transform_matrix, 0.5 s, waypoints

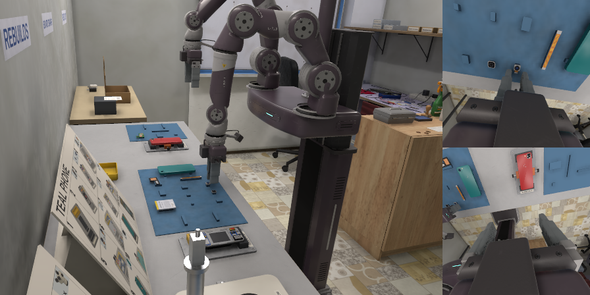R 345 -228 283, 0 0 -100, 0 -100 0, 94. L 349 100 29, 1 0 -100, 0 -100 0, 21. Base. Camera 690 1092 534, -32 -88 -35, -94 32 6
right matrix: 1.000 0.000 -0.001 0.345 0.000 -1.000 0.001 -0.228 -0.001 -0.001 -1.000 0.283; gripper: 0.094
left matrix: 1.000 0.002 0.005 0.349 0.002 -1.000 0.001 0.100 0.005 -0.001 -1.000 0.029; gripper: 0.021
base: 0.000 0.000 0.000

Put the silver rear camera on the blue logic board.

right matrix: 1.000 0.000 -0.001 0.345 0.000 -1.000 0.000 -0.228 -0.001 0.000 -1.000 0.283
left matrix: 1.000 0.002 0.008 0.349 0.002 -1.000 0.000 0.100 0.008 0.000 -1.000 0.022
